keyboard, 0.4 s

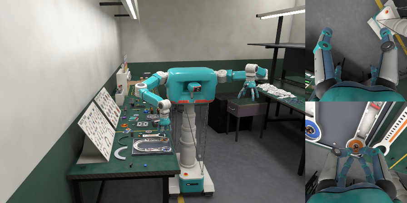R 67 650 1327, -1 100 0, 34 0 94, 23, tips 0 -18 123, 17 0 123, 0 18 123, -18 0 123. L 712 444 1502, 0 100 0, -100 0 -4, 126, tips 0 73 123, 73 0 123, 0 -73 123, -73 0 123. Base. Camera 1516, -1 30 96, 100 2 0

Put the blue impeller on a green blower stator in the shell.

R> a17 r51 w21 e1 z38 thumb 0 -15 0 index 15 0 0 middle 0 15 0 ring -15 0 0
